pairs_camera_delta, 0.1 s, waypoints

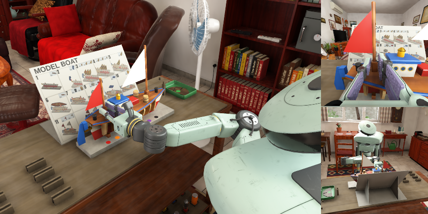R -195 11 956, -73 -35 59, 69 -37 62, 19. Base. Camera 653, 2 -86 -51

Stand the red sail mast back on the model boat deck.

position x=+0 y=+1 z=+1 rotation rx=-0.3 ry=+0.1 rz=-0.2 grip=+6 | base forward=+0 left=+0 turn_left=+0.0
